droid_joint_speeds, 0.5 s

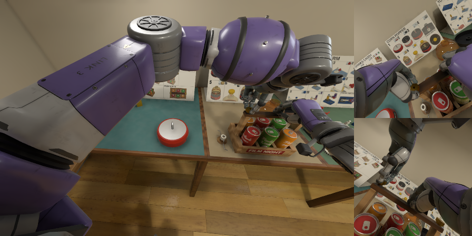R joints 78 52 -53 108 -165 28 -129, 644 -134 189, 63 28 -72, 66 31 69, 0, tips 16 51 121, 25 55 126, 6 54 126, -10 42 59. L joints 131 7 -98 79 66 -89 97, 606 -34 204, -1 -1 -100, -91 -41 1, 18, tips 15 -29 124, 24 -61 126, 6 -62 126, -10 -43 56. Torso joints 378. Base. Head 29 44. Camera 172 40 481, 63 35 -69, 49 -87 0

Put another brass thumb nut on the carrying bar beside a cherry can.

[0.00, 0.00, 0.00, 0.00, 0.00, 0.00, 0.00, 1.00, 0.000, 0.000, 0.000, 0.000, 0.000, 0.000, 0.000, 0.000, 0.000, 0.000, 0.000, 0.000, -0.01, 0.00, -0.01, 0.00, -0.01, 0.01, 0.01, 0.97, 0.000, 0.000, 0.000, 0.000, 0.000, 0.000, 0.000, 0.000, 0.000, 0.000, 0.000, 0.000, 0.000, 0.000, 0.000, 0.000, 0.00, 0.00]
